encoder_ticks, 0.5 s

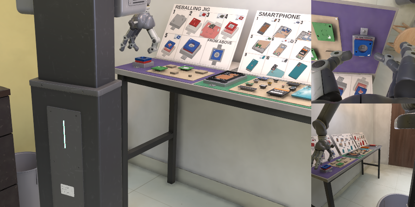R joints -25 64 -12 77 6 43 -85, 692 191 76, 5 1 -100, 18 98 2, 55, tips 0 -40 164, 30 103 173, 0 39 166, -30 103 172. Torso joints 890. Base. Camera -1024 -674 438, 86 40 -31, 43 -90 2
1769,2779,1911,2925,2120,2542,1080,55,0,-40,164,30,103,173,0,39,166,-30,103,172,890,0,0,2048

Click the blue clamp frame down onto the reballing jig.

1803,2560,1981,3246,2223,2202,1108,56,0,-41,164,30,124,157,0,39,167,-30,124,157,890,0,0,2048
